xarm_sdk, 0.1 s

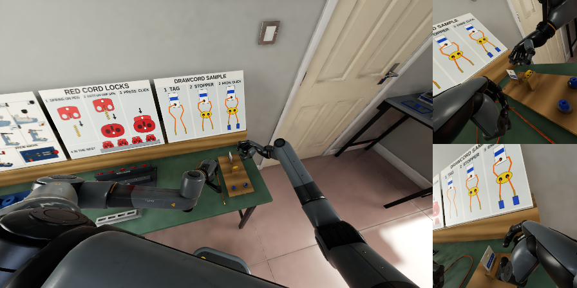R 603 28 853, -37 75 -54, 90 44 0, 9, tips 17 28 108, 26 64 109, 6 44 75, -13 40 66. L 464 120 837, 21 -13 -97, -98 -4 -21, 0, tips 17 -37 107, 24 -50 109, 6 -44 67, -13 -42 60. Base. Head 15 49. Camera 126 20 1456, 64 17 -75, 26 -97 0
right.set_servo_cartesian([603.0, 27.6, 852.6, 179.9, -57.1, 116.1])
right.set_gripper_position(80)
right.move_thumb(17.1, 28.4, 107.8)
right.move_index(25.5, 64.2, 109.2)
right.move_middle(5.6, 43.7, 74.6)
right.move_ring(-13.1, 40.2, 66.2)
left.set_servo_cartesian([463.9, 119.5, 836.6, -167.8, -8.0, -89.1])
left.set_gripper_position(0)
left.move_thumb(17.5, -36.7, 107.4)
left.move_index(24.1, -49.8, 109.3)
left.move_middle(5.6, -44.1, 67.2)
left.move_ring(-13.4, -41.8, 59.9)
base.move(0.0, 0.0, 0.0)
head.move(14.9, 48.7)

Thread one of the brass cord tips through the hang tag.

right.set_servo_cartesian([603.0, 27.6, 852.5, 179.9, -57.1, 116.1])
right.set_gripper_position(78)
right.move_thumb(17.1, 28.0, 107.9)
right.move_index(25.9, 64.5, 109.2)
right.move_middle(5.6, 43.7, 74.1)
right.move_ring(-13.3, 40.5, 66.1)
left.set_servo_cartesian([492.1, 117.7, 841.3, -165.0, -8.5, -80.5])
left.move_thumb(18.3, -40.1, 106.2)
left.move_index(24.2, -45.9, 107.0)
left.move_middle(5.6, -44.1, 65.8)
left.move_ring(-13.4, -41.8, 58.5)
